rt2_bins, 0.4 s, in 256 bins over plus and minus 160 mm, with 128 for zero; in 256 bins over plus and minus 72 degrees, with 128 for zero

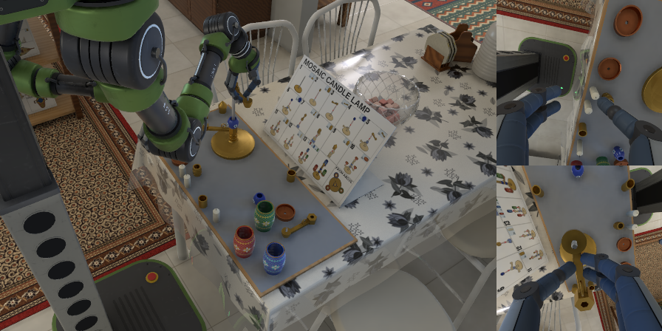R 516 95 1029, -5 -2 -100, -99 15 5, 6, tips 0 -13 145, 12 10 146, -12 11 146. L 263 139 919, -1 0 -100, 99 11 -1, 49, tips 0 33 145, 12 -32 147, -12 -33 147. Base. Camera -96 -844 1892, 39 57 -72, 84 -54 3

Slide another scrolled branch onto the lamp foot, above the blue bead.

0 128 127 118 128 128 128 255 128 128 128 128 128 128 128 128 128 128 128 128 128 128 128 155 128 128 128 128 128 128 128 128 128 128 128 128
